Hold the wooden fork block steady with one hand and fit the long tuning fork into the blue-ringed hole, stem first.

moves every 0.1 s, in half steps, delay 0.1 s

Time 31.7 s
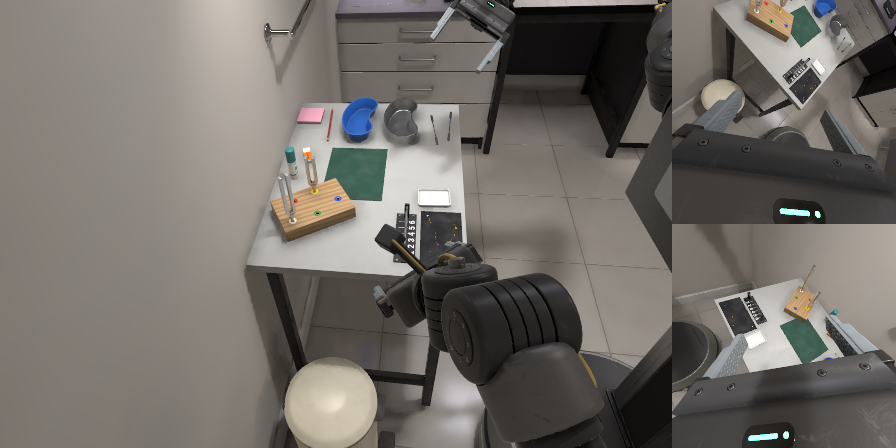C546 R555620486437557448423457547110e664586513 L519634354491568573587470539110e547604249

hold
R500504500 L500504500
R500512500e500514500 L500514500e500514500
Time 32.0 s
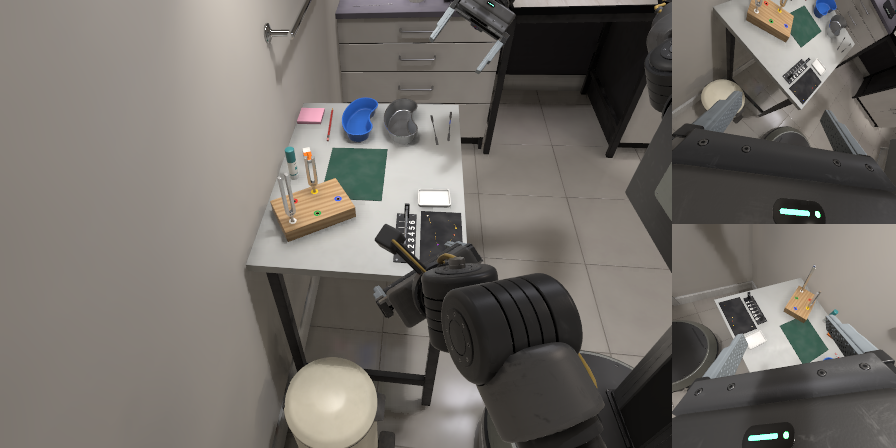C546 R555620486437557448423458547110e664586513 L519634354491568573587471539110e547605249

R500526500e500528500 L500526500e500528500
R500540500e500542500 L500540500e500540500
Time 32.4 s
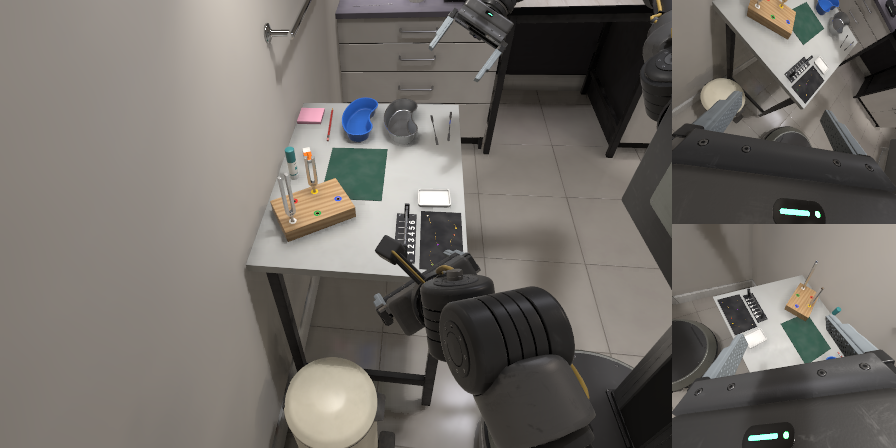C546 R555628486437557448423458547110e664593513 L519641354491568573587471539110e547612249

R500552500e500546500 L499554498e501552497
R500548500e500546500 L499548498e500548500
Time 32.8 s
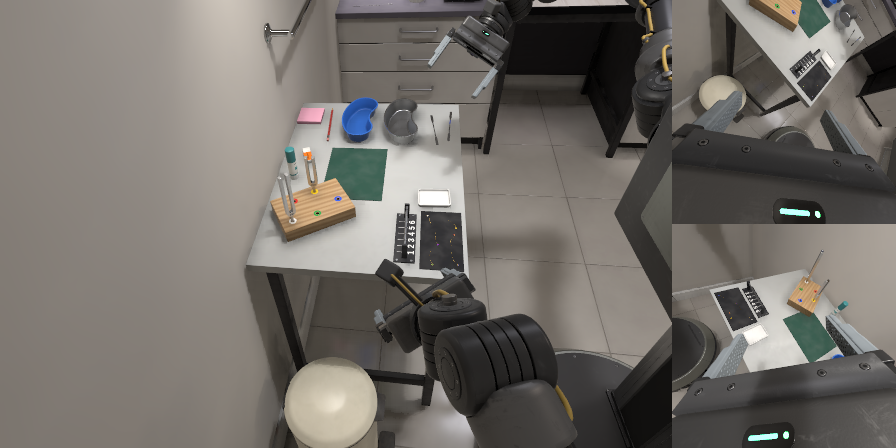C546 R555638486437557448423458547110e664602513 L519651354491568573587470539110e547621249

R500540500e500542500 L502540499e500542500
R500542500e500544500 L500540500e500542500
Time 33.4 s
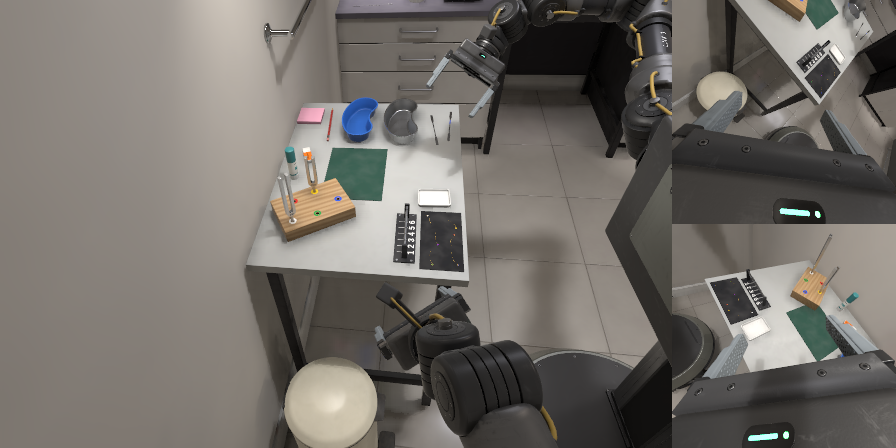C546 R555650486437557448423458547110e664614513 L519663354491568573587471539110e547634249

R500542500e500544500 L500542500e500544500
R500544500e500544500 L500542500e500544500
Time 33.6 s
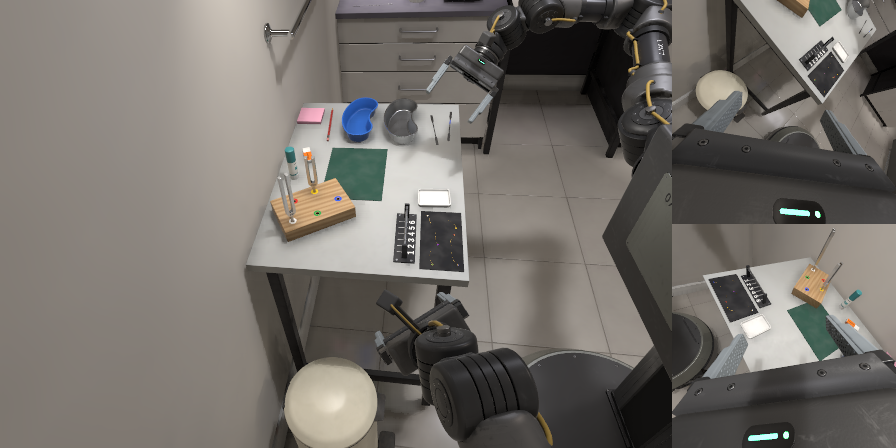C546 R555654486437557448423458547110e664618513 L519667354491568573587471539110e547638249

R500538500e500544500 L500538500e500540500
R500522500e500534500 L500524500e500528500
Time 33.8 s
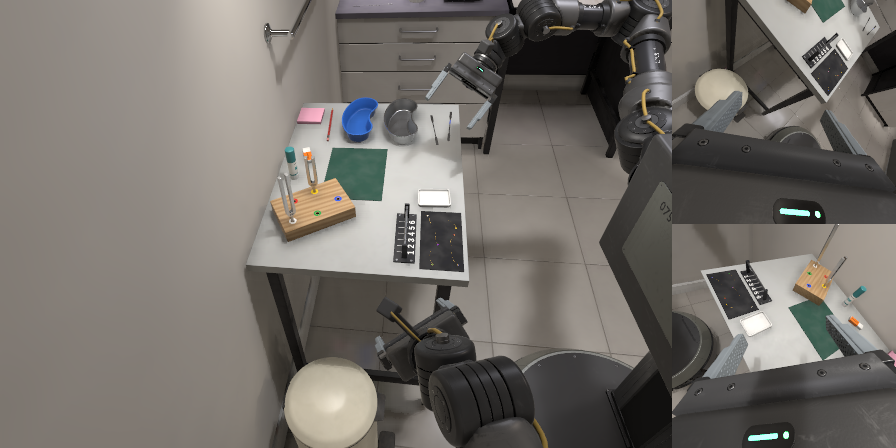C546 R555658486437557448423458547110e664623513 L519671354491568573587470539110e547642249

hold
hold
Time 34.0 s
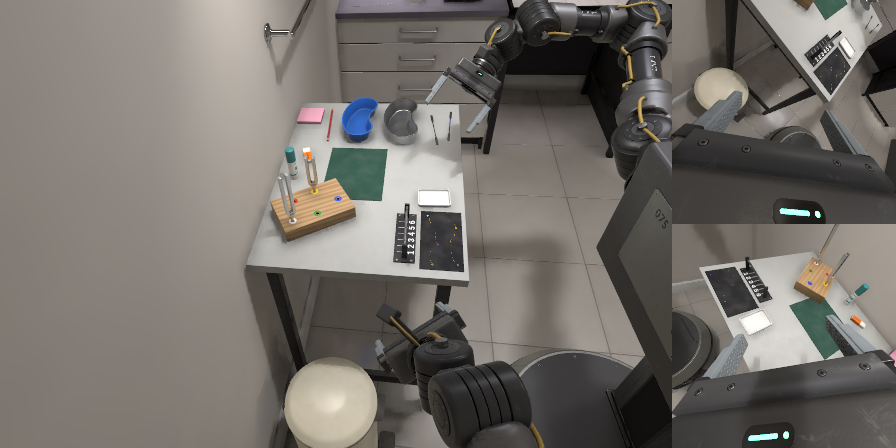C546 R555659486437557448423457547110e664625513 L519673354491568573587470539110e547644249

hold
hold
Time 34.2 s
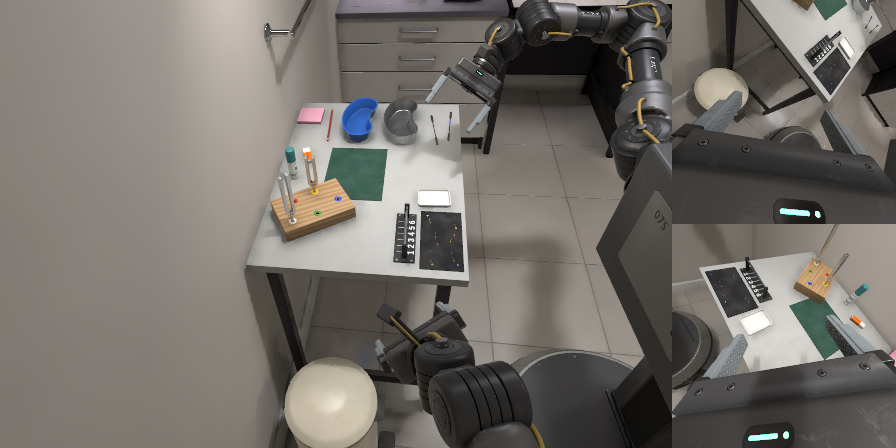C546 R555659486437557448423458547110e664625513 L519672354491568573587470539110e547643249

hold
R477496489496502497495 L490502525503498505490
R451492477494506496488 L480502554508494512473
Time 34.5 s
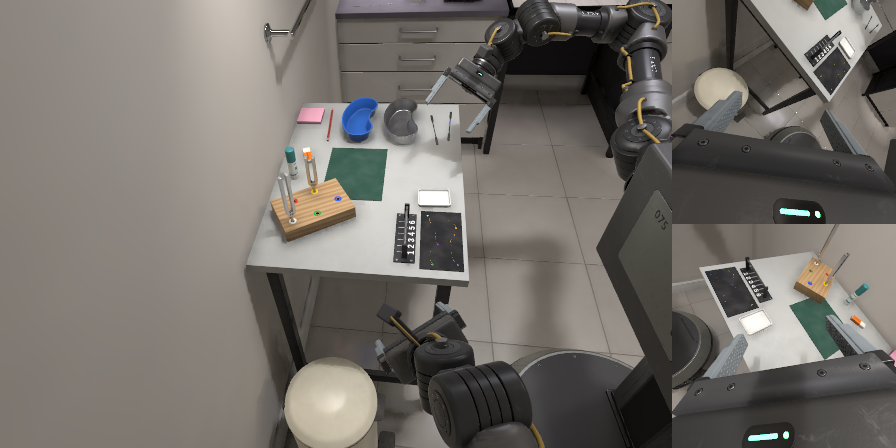C546 R555659486437557448423458547110e663625514 L519672354490568573587471539110e547644250

R421488465492510493500 L468506586510492517500
R404484458489512492492 L461508603514490520470
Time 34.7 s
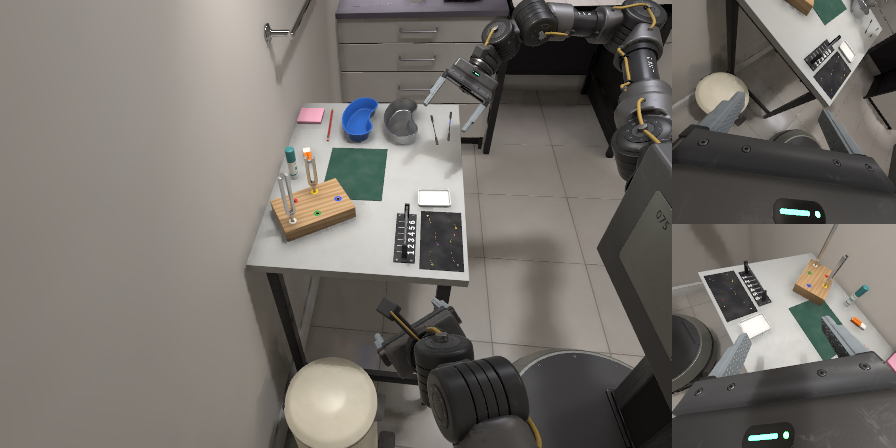C546 R549658483436557448423460550098e655627516 L517673360486565574588474540089e544646255

R397480452489512490500 L457504614516488523500
R395480453487512491493 L455504615517488525481
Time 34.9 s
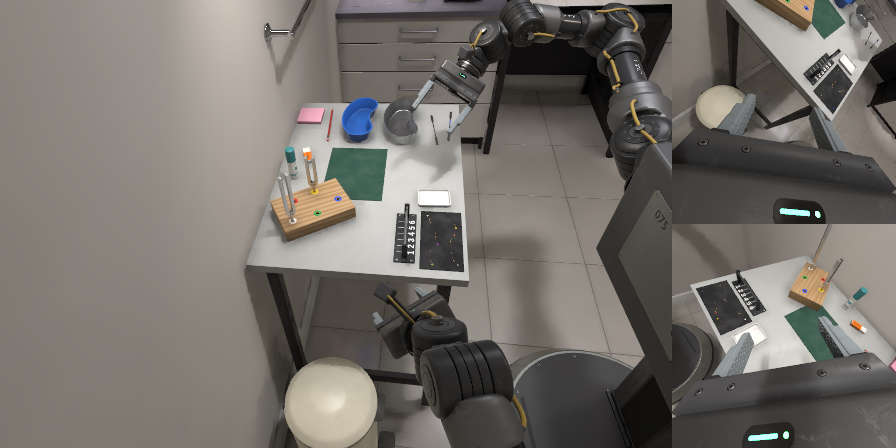C546 R539656479436557448424465555090e642634519 L513673371479561577588478542066e541649262

R395480453487514491500e327588497 L456504617517488525500
R397480452489514490492e332560479 L457506614516488523481
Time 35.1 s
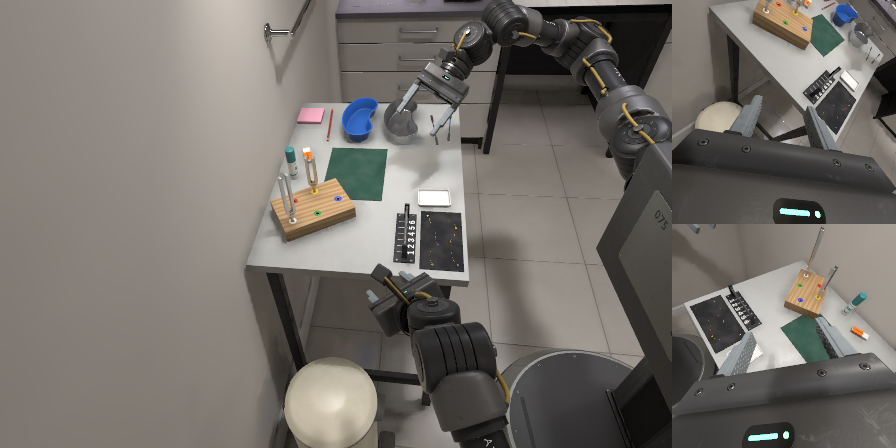C546 R529654474436557448425470559083e625643519 L508674382472555579588483544050e539653271

R395476448489512490500e351524468 L457502614517488525500
R395476448489512492492e377492466 L456502612517488525478
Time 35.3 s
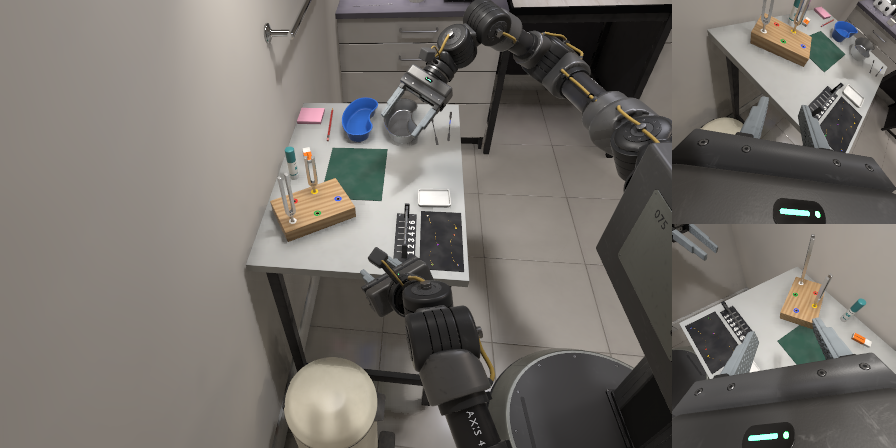C546 R519652470436557449427475564075e610646516 L504674393465548580588487546033e538657280

R397478452489514492500e399470465 L456504610517488525500e497532557
R397480452489514492493e408460460 L456504612518486527481e505546598
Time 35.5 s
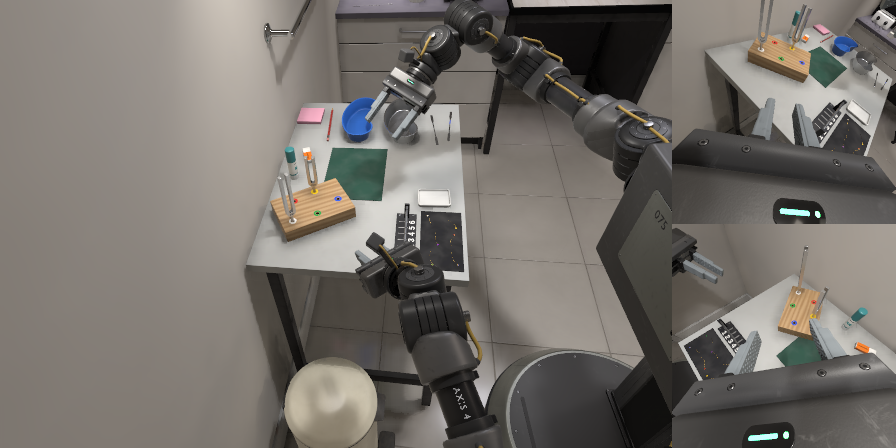C546 R509650465436557449429480567067e599644512 L500675404458541581587492549014e537660289

R395480453489514490500e412456456 L456508610517486525500e511550601
R396482455489514490490e414460450 L455516609514490520500
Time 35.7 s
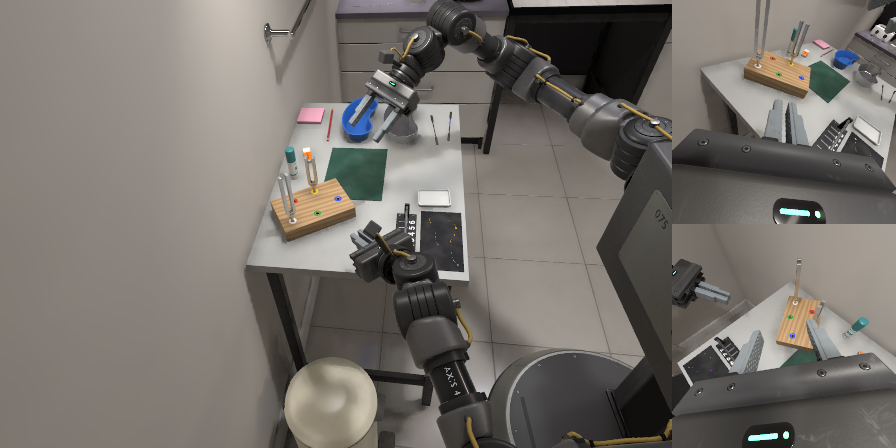C546 R499648460436557449431485571060e590640508 L496675415452533581585496552000e538665298

R394482456487516491500e412468442 L449524602509494514500
R398488454487516491496e413472435 L449532596
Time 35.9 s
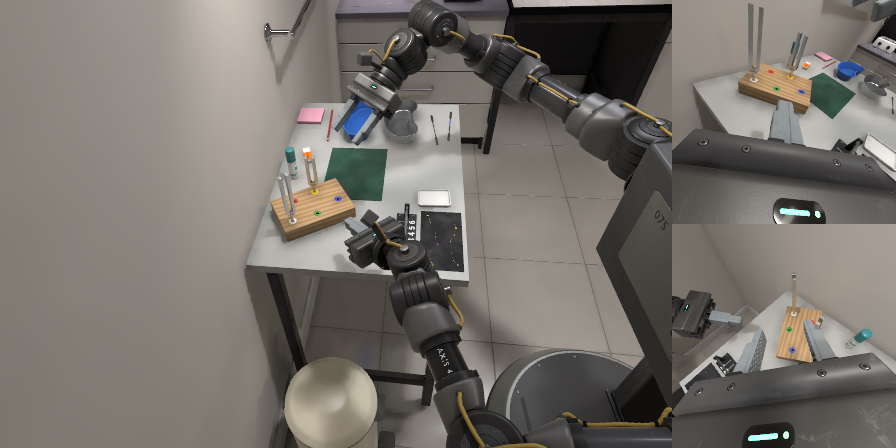C546 R488647455436558450434491574050e582636502 L491677425448526581584499554000e540667309

R400506455489514492500 L454536580502498504500
R407524458493510495500 L462532560
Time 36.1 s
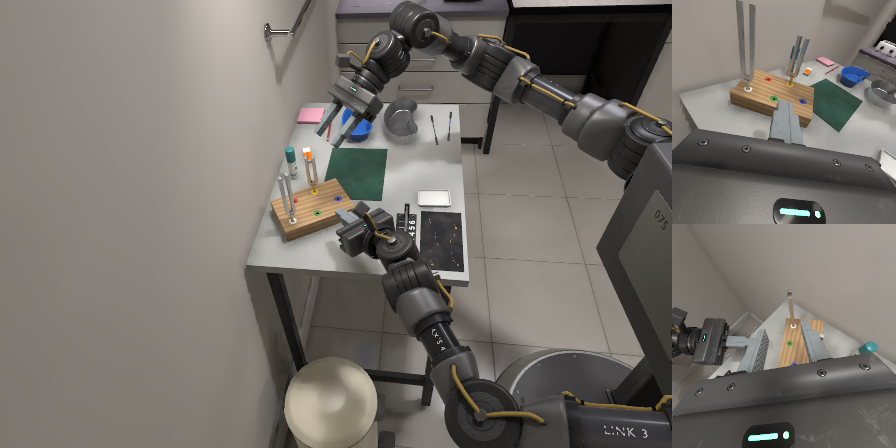C546 R479645450435558450437497578046e573634496 L486681435447525581584500555000e542667319

R435546471495506498500 L478520533
R465556483
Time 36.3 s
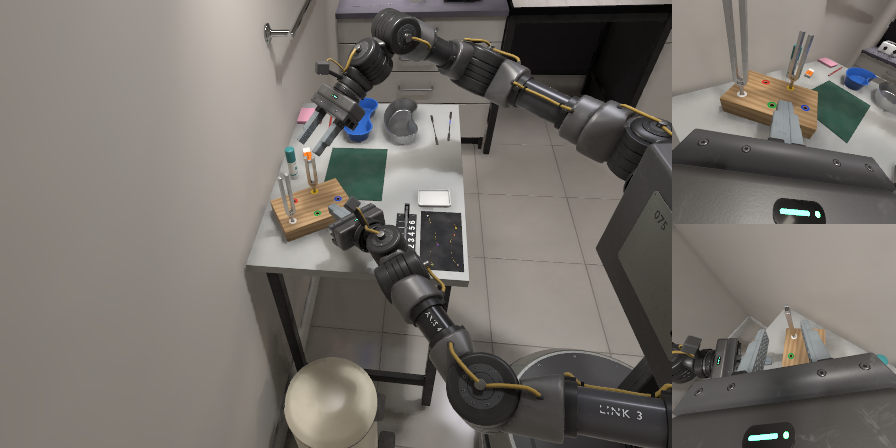C546 R470648446435558450439500579046e568635491 L483684440446525581583500555000e544667325

R488542499
R498518501
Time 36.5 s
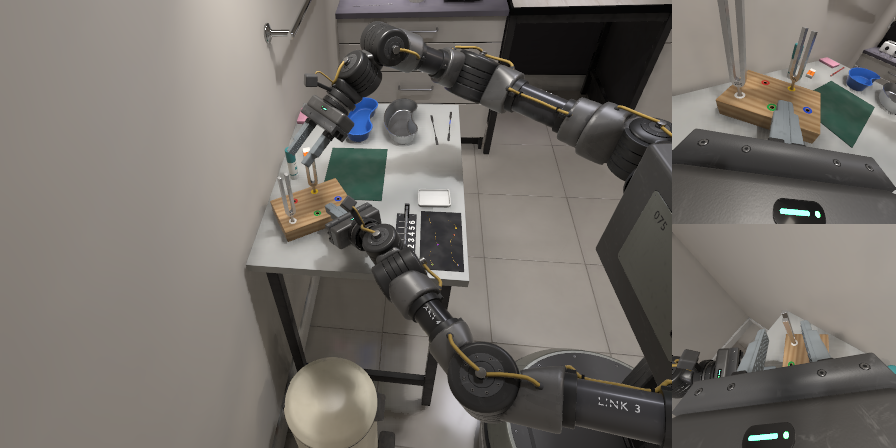C546 R467654445435558450440501580046e568638491 L482684441446524581583500555000e544667326

R501502502
hold
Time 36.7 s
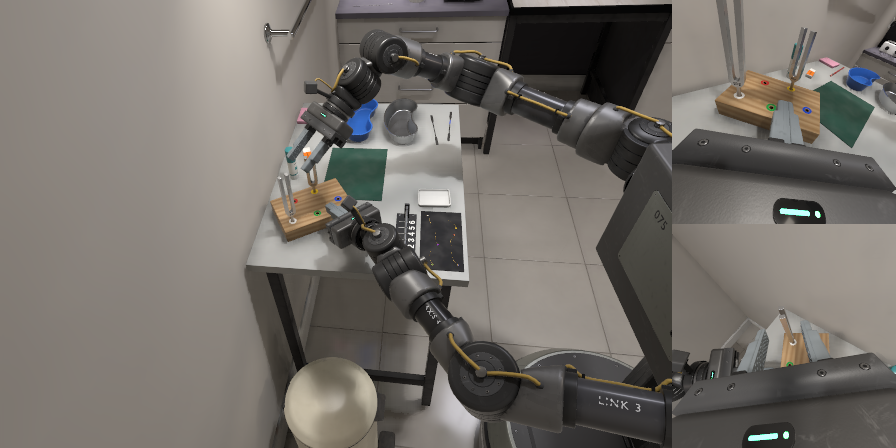C546 R467655445435557450440500580046e568638491 L482684441446524581583500555000e544667326

hold
L494510510
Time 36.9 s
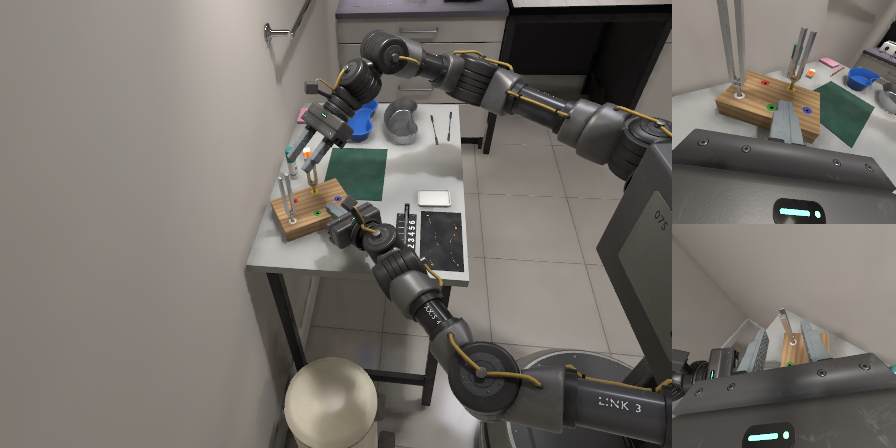C546 R467655445435557451440500580046e568638491 L482684441446524581583500555000e544667326

R497502499 L489518519
R485514487 L488524526
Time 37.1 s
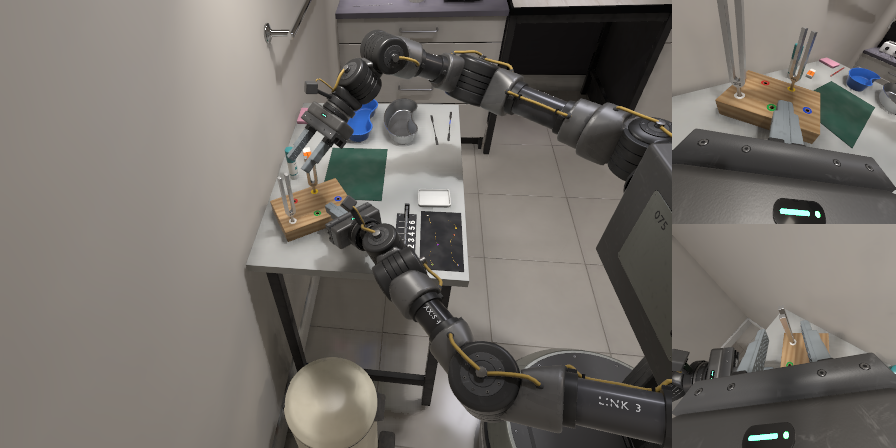C546 R467655445435557451440500580046e568638491 L481685442446524581583500555000e545667328

R473528475 L488524521
R465536468 L494522514
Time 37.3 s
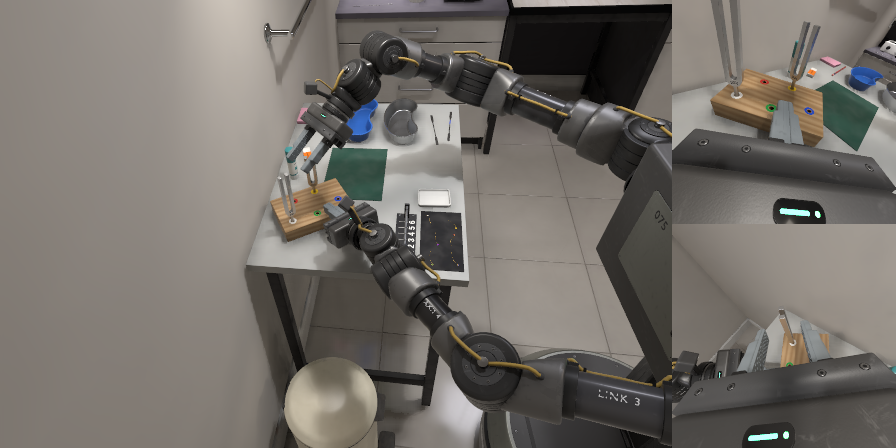C546 R466657444434557450440500580046e566639489 L480687444446524581583500555000e547667332

R464534471 L495518504
R465530474 L500512500
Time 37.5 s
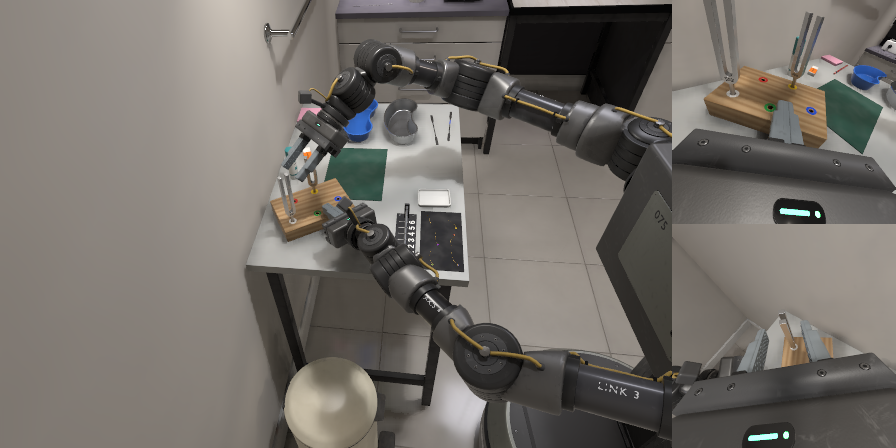C546 R462660441435557450440501580046e563641486 L479690445446524581583500555000e548668334

R468526475 L502508499
R479518484 L502506499
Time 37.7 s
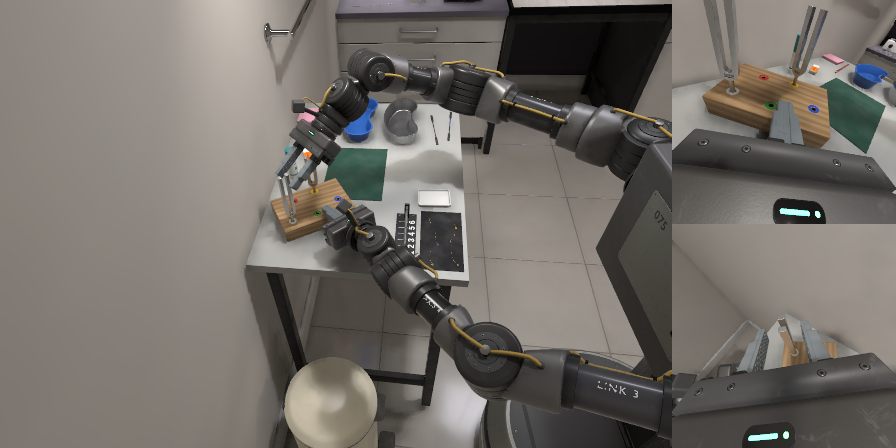C546 R459663438435557450440500580046e561641483 L480690445446524581583500555000e548668334

hold
hold
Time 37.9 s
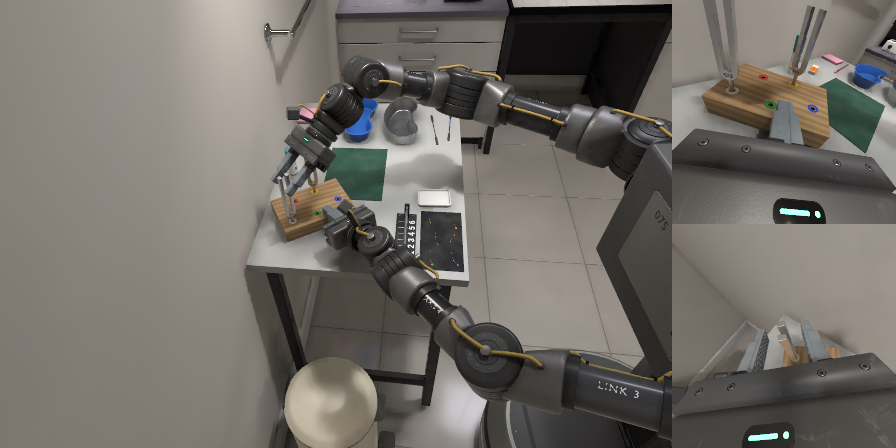C546 R457665437435557450440500580046e560642482 L480690445446524581583500555000e548669334

R501500502500500500460 L500506500499500498500
R500500500500500500460
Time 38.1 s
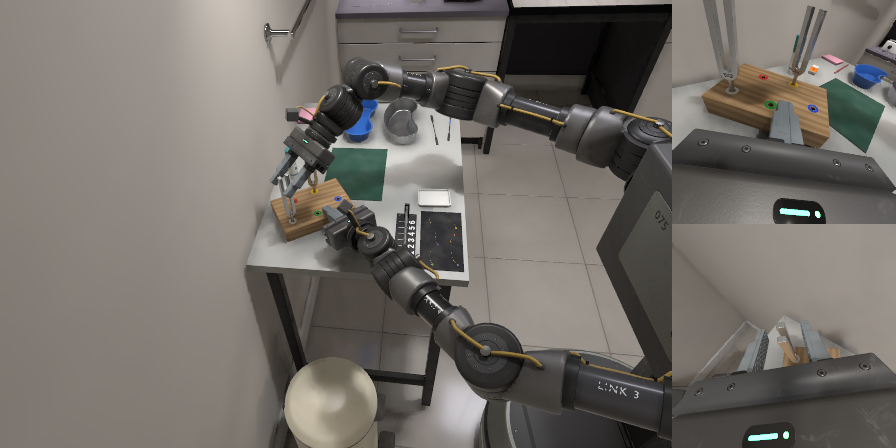C546 R457665437435557451440500580046e560642482 L480690445446524581583500555000e548669334

R500500500500500500460
R500500500500500500460
